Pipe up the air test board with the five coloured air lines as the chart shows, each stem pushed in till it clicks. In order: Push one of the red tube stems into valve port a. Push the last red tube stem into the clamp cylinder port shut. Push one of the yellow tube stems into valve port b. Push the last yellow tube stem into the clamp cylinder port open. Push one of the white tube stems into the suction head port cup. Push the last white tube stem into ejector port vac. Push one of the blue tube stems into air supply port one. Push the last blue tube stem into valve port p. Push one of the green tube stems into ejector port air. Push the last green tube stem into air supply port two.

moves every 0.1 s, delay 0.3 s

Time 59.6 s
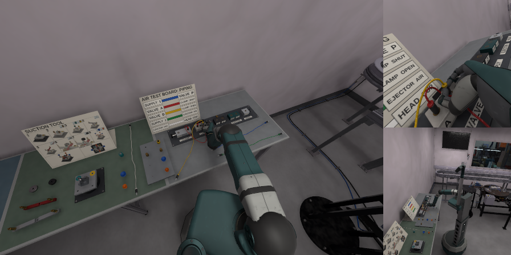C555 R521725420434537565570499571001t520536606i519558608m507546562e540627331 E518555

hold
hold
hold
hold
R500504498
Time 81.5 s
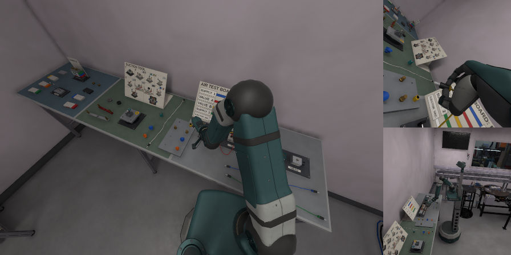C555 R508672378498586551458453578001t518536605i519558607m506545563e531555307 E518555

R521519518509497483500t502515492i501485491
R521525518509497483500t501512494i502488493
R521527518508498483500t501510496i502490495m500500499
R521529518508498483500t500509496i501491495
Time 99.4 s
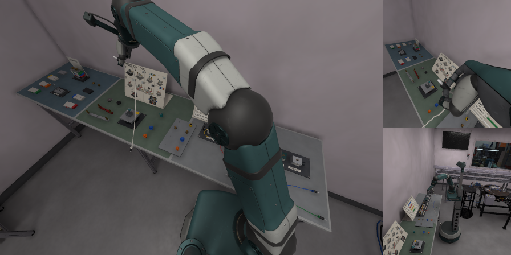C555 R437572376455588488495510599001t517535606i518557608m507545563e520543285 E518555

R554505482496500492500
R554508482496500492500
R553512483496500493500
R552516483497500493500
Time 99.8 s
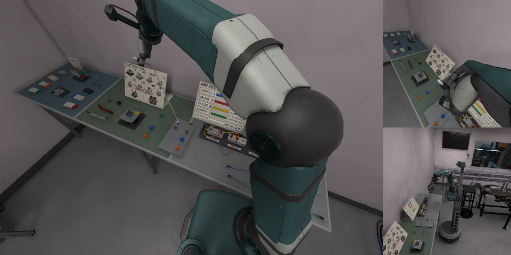C555 R459570368463592485497515599000t517536605i519557608m507545563e531534275 E518555

R552521484497500493500
R551524485497500494500
R550526487498500494500
R550529488499500494500
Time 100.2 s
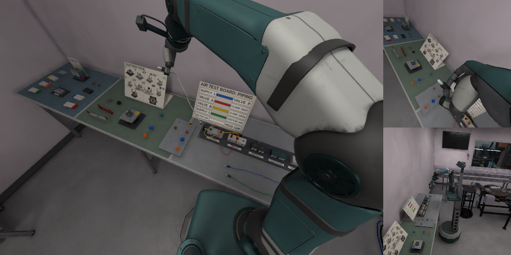C555 R481574360472594481499520598000t517536605i518557608m507545563e541530264 E518555

R550531490500500494500
R549531491500500495500
R549531492501500495500
R549531493502500495500
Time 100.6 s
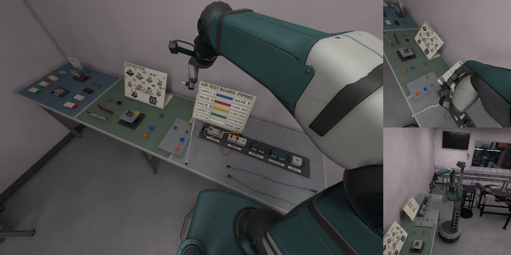C555 R501585354480596478500522597000t517536605i518557608m507545563e547528254 E518555

R550530495503501495500
R551530497503501495500
R551530498504501494500
R551530499505501494500
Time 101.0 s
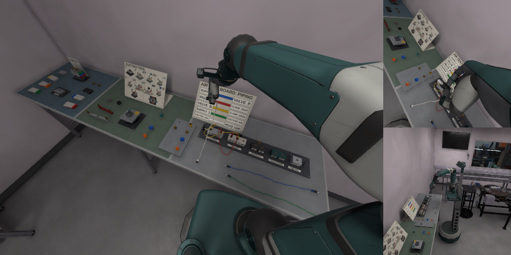C555 R520598350486597480502521598000t517536605i518557608m507545563e550528246 E518555

R552530499506501493500
R552530500506501493500
R552530501506501492500
R552530502507501491500
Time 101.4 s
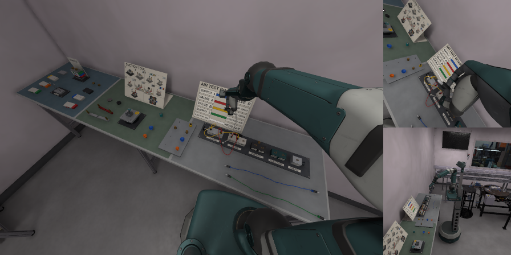C555 R540611348493599485505515599000t517536605i518557608m507545563e550528243 E518555

R551530501507501490500
R550530501508501490500
R550531502508500488500
R550532502508500487500
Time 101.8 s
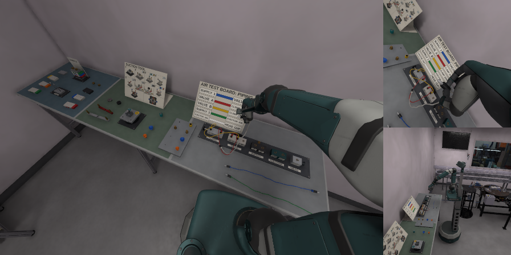C555 R561623349504600494508506600000t517536605i518557608m507545563e549528246 E518555

R549532502507500487500
R548533502507499486500
R547535501506499485500
R546536501506499484500
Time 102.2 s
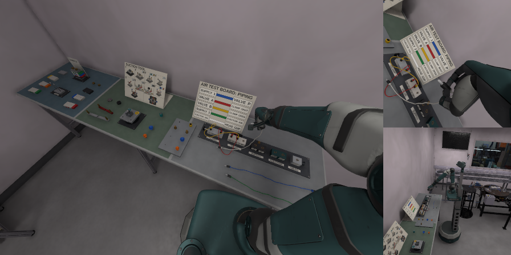C555 R581636350519598504508494599000t517536605i518557608m507545563e552528255 E518555

R545537502506499484500
R544538502505499483500
R543540502504499483500
R542540502503499483500
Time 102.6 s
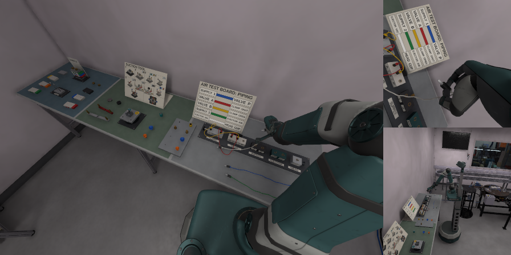C555 R600650351538591513505484599000t517536605i518557608m507545563e561532271 E518555

R542540502502499482500
R542540503501499482500
R542540504501499482500
R543539505500500482500
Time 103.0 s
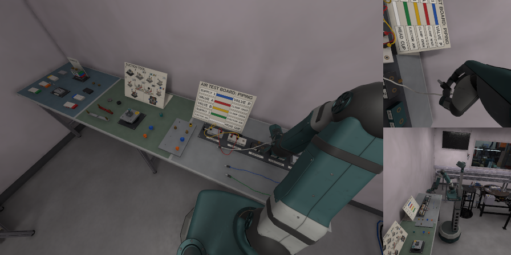C555 R618666352558579518499479598000t517536605i518557608m507545563e576545290 E518555

R544537507499500482500
R544536508498500483500
R544536509497500483500
R541535509497500485500
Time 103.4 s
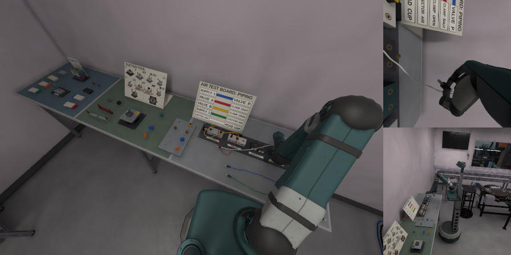C555 R636682353576562519493480598000t517536605i518557608m507545563e592565303 E518555

R531532508498500489500
R521527505499500492500
R510516503
hold
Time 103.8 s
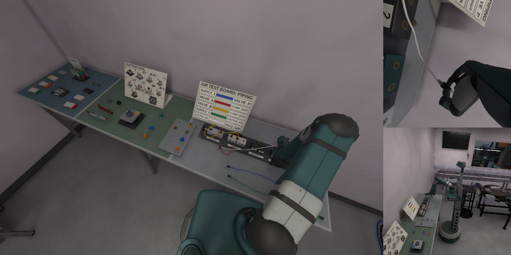C555 R655696357589544516489486598000t517536605i518557608m507545563e603586308 E518555

R500500501500500500500t503518490i504481487
Rt502514493i503484490m500500499
R499500499t502510496i503488493m500501498
R495497492500501501500t502508497i502490494m500500499
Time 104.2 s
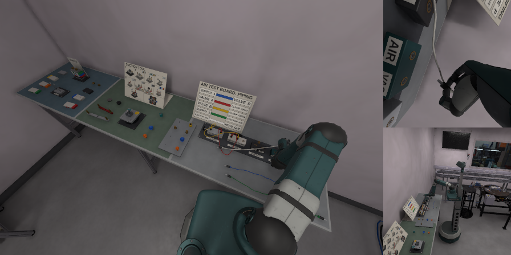C555 R661703358591537515488488599000t517536605i518557608m507545563e606596308 E518555

R490493482500501502500
R486490471500503504500t501509496m500500501
R483489463500504505500t501510495i500489493m500500501
R482488459500504506500t502513493i500487491
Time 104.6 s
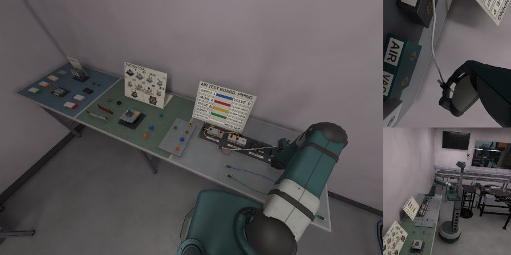C555 R660703357591538515489488599001t517535606i518557608m507546561e606595308 E518555

R483488457500505506500t503515492i502485490
R485488455499506506500t503517491i504483489
R486488454499507507500t503519489i504482487
R489489454500508507500t503520488i504480486
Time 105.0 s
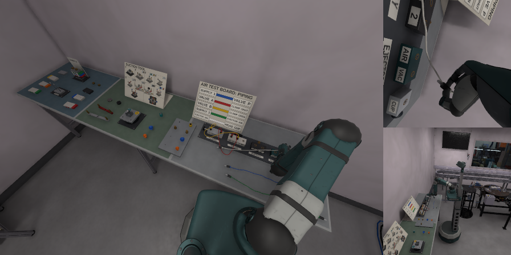C555 R653698343589544511494488599001t517535606i518557608m507545562e606586305 E518555

R491490453500509507500
R495492452500511507500
R499492451500512506500
R504493451501513505500
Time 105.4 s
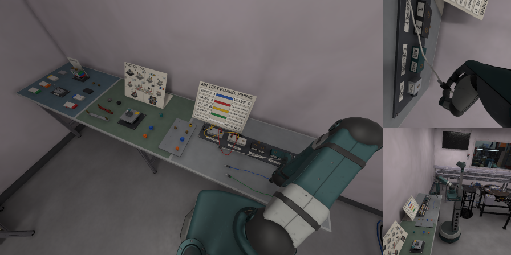C555 R646694324585553503504488599000t517535605i519556608m507545562e608578298 E518555

R509495452501513504500
R515497453501514503500
R520498455500514501500
R526499458500513499500
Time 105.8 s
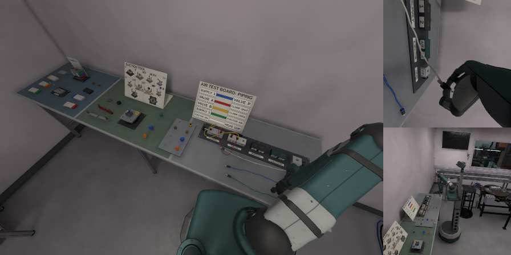C555 R644690304579560490521488597000t517536605i519556608m507545562e612572289 E518555

R532501464500512498500
R539504476499508495500
R541507491498504493500
R536509512498498492500
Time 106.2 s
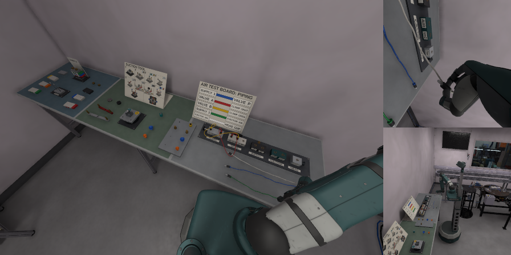C555 R652690285575562476540487591000t516536605i519556608m507545562e617570276 E518555

R527510531498493493500
R518510542498491494500
R512509546498490494500
R510508547498490494500
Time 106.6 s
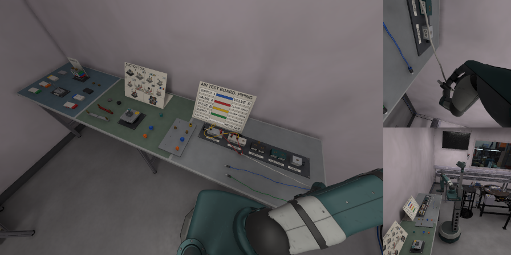C555 R668692281578555471544485589000t516536605i519556608m507545562e622576272 E518555

R509507548498490494500
R508507549498490494500
R508507549497490494500
R509506548497491494500
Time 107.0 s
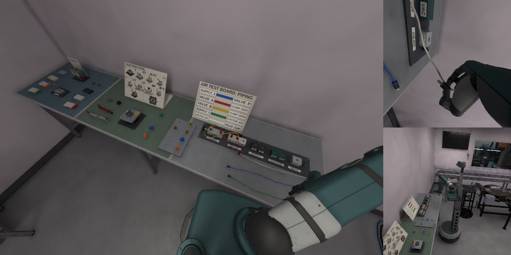C555 R675696299586547480530485594000t516536605i519556608m507545562e622583281 E518555

R510505548497491493500
R510506547496492493500
R510507544496493493500
R508509536497494494500
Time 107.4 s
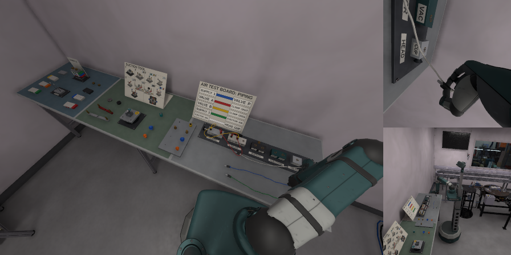C555 R680698319592538490516487598000t516536605i519556608m507545562e620590290 E518555

R505510526498496496500
R502507514
hold
Rt503517491i503482488
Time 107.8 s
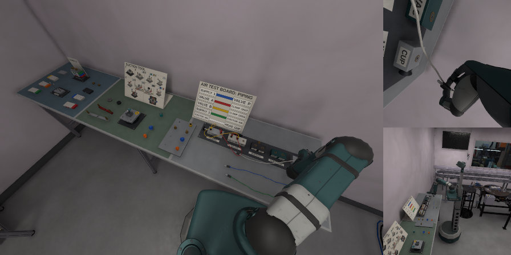C555 R685701336596529497505491599000t516536605i519556608m507545562e618598296 E518555

Rt503513494i503486492m500500499
Rt502509496i501489494
hold
hold
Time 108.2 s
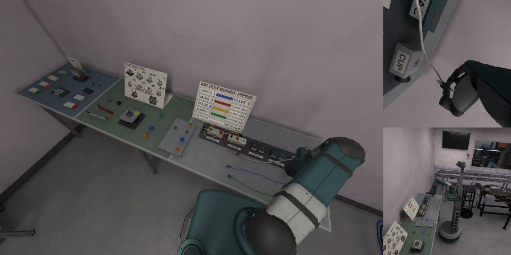C555 R686703340596527499503492600000t516536605i519556608m507545562e617601298 E518555

hold
hold
R494509501500499499500
R489518502499498499500
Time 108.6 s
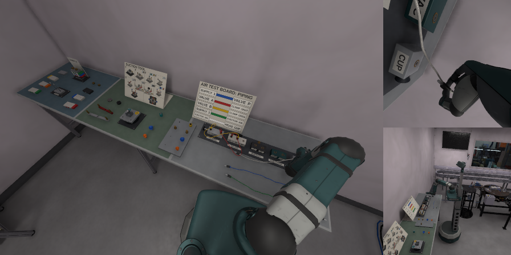C555 R685703340596527499503492600001t517535606i518557608m507545561e617601298 E518555

R490523502
R495522502
R498519501
R499514500
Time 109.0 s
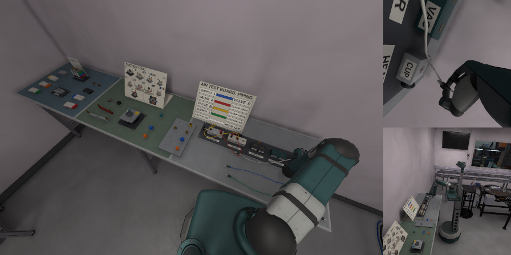C555 R683707341596526500502493600001t517535606i518557608m507545561e617604299 E518555

R499509500
R499507500
R499506500
R498505500500500500500
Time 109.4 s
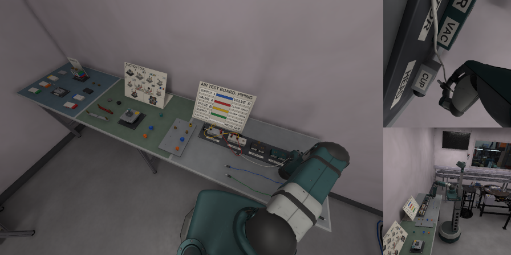C555 R682715341596526501501493600001t517535606i518557608m507545561e617612300 E518555

R497503500
R495502500500499500500
R493503500t502513494i503487492m500500501
R492503500500499501500t502515492i503485490
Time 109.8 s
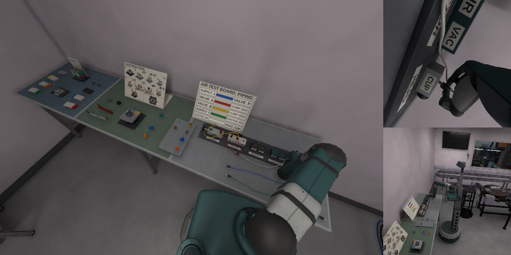C555 R682717341596526501501493600001t517535606i518557609m507545561e617615300 E518555

R494503499500500504500t503516491i504483489
R496502499500501507500t504518490i504481487
R498501499499501506500t504520489i504480486
Rt505521488i505479485
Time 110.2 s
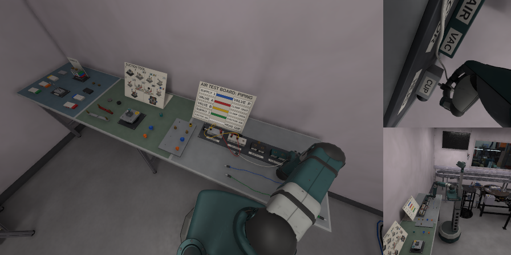C555 R679717341596527502500492600001t515535605i519557609m507545562e616615300 E518555

hold
R499502500500500500500
hold
hold
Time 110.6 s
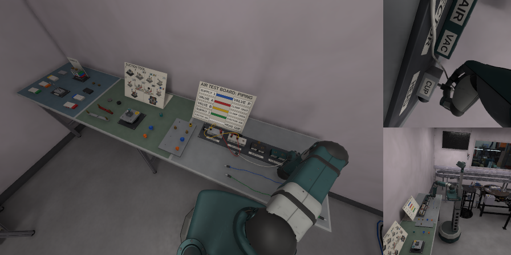C555 R679717341594533501501493600000t516536606i518557609m507545562e616612300 E518555

R498504498
R498507498
R498509498
R498510498
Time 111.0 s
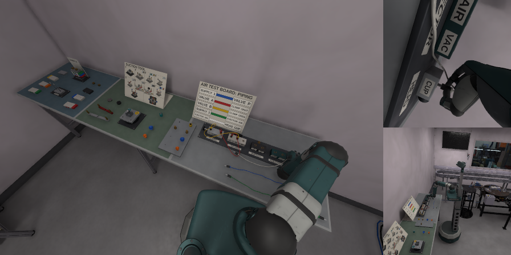C555 R679718341595533501501493600000t515536606i518557609m507545562e616612300 E518555

R498512498
R498512498
R499509498
hold
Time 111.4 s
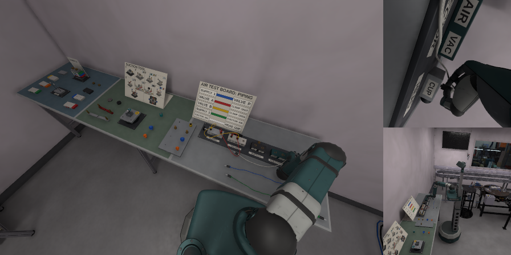C555 R679720341595532501502492600000t515536605i518557609m507545562e617614300 E518555

hold
R499504499
R499502500
R499499501
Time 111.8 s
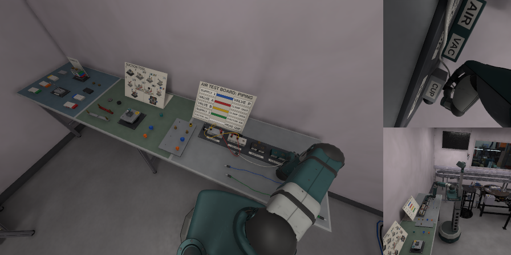C555 R679720341595532501502492600000t514536605i518557609m507545562e617616300 E518555

R499498500
R500498500
hold
Rt504519489i504480486
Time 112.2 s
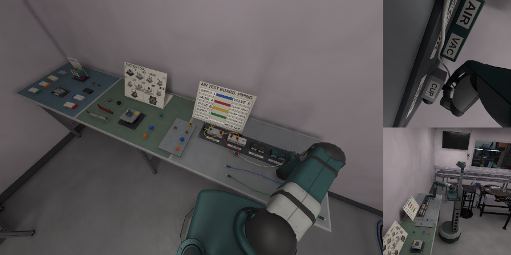C555 R679720341594533501502493600000t516536606i518557609m507545562e616614300 E518555

Rt504520488i505480485
Rt503516491i503483489
Rt501506497i501494497
Rt500499500i500501500
Rt500497500i499503500
R500499500t500495500i499504499
Rt500492500i498509498m500499505
Rt501492501m500498507
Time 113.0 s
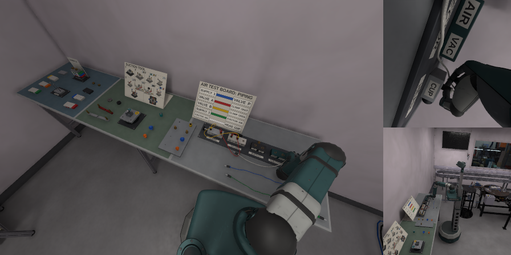C555 R679720341594533501501493600002t516534606i519558609m507545562e616614300 E518555

Rt501498501i499504500m500499508
Rt501501500m500500506
Ri500499500m500500505
hold
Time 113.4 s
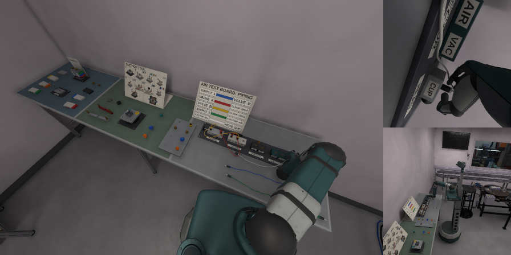C555 R679720341594533501501493600014t516526606i517567608m507544568e616614300 E518555

hold
R491494499500499500500
R482488499500498501500
R474481500502498503500
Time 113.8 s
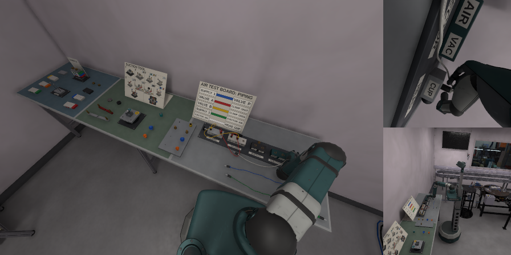C555 R679720341594533501502493600012t517528606i517566608m507543574e616614300 E518555

R471478501504498506500
R469484501506499510500
R467493501508500514500
R468498501508501516500
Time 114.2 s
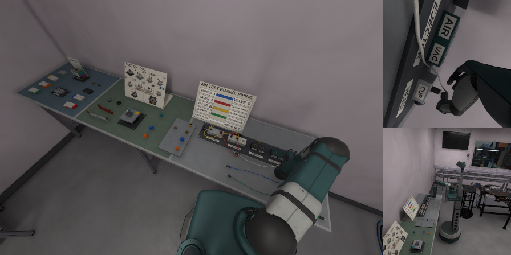C555 R671714341593536504499491600012t517528606i517566608m507543574e615608302 E518555

R469500502508501516500
R471501502508502516500
R473502502508503517500
R475502502508504517500
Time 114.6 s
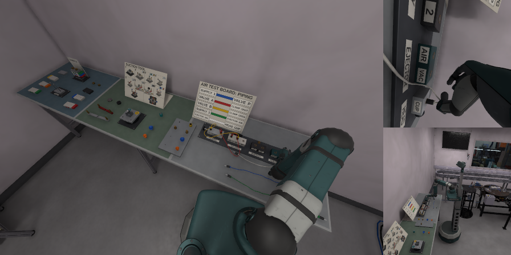C555 R657711342584553508503480598012t517528606i517566608m507543574e611598305 E518555

R477502502508504517500
R478502502507505517500
R479501502507505517500
R479501502506505516500
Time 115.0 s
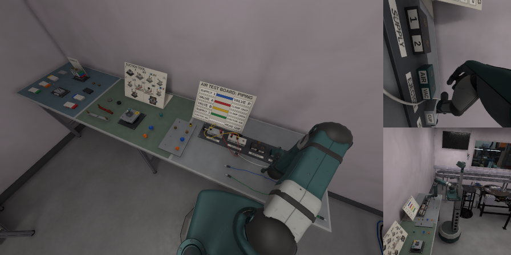C555 R645713343570571512513470595012t517528606i517566608m507543574e607594307 E518555

R480502502506506516500
R480502502506506517500
R480502502506507517500
R479502502505507517500
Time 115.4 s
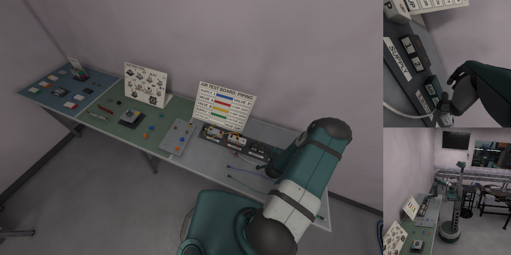C555 R635714344552584516528466590012t517528606i517566608m507543574e604590309 E518555

R479502502505507516500
R478503501505507516500
R476503501505508517500
R475503502504508517500
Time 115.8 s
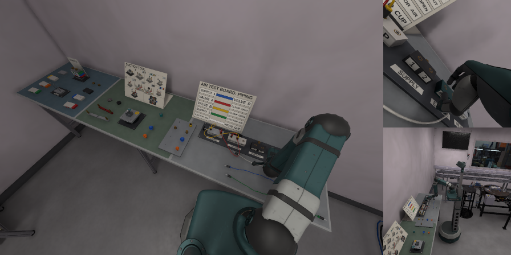C555 R626715345532593519545468583012t517528606i517566608m507543574e601587310 E518555

R473503502504508517500
R471504503503507517500
R469505503503507516500
R468507503502507516500
